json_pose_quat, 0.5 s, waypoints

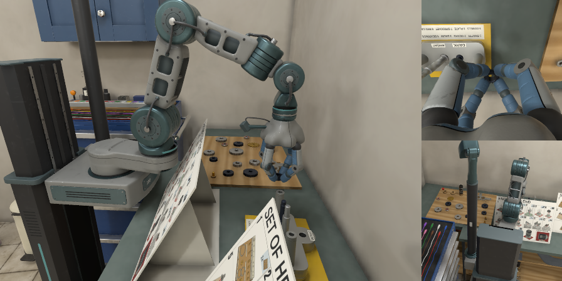R 566 -61 955, 0 1 -100, 72 70 1, 19, tips 0 -19 156, 19 0 156, 0 19 157, -19 0 157. Base. Camera 447 -700 1292, -10 93 -36, 99 11 0
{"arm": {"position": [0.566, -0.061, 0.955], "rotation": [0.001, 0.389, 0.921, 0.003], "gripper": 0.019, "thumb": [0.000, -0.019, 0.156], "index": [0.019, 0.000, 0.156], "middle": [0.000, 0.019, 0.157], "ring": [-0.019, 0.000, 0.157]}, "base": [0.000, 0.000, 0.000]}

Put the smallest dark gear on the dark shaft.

{"arm": {"position": [0.568, -0.155, 0.953], "rotation": [0.001, 0.385, 0.923, -0.001], "gripper": 0.005, "thumb": [0.000, -0.008, 0.150], "index": [0.000, 0.000, 0.146], "middle": [0.000, 0.000, 0.146], "ring": [0.000, 0.000, 0.147]}}
